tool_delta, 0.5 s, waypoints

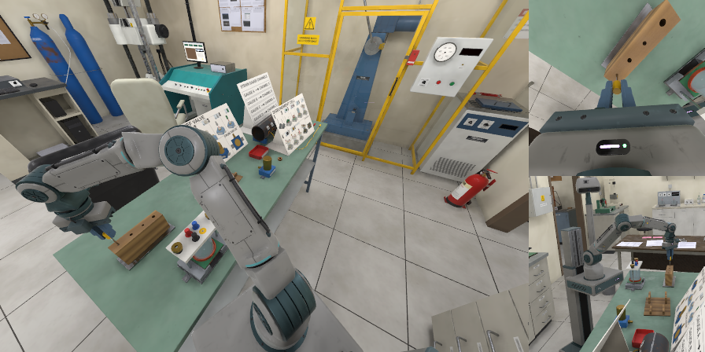R -496 506 295, 0 100 1, 96 -1 27, 14. Base. Camera 1529, 0 66 75, 100 0 0

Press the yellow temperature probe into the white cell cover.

R504531438500500500486
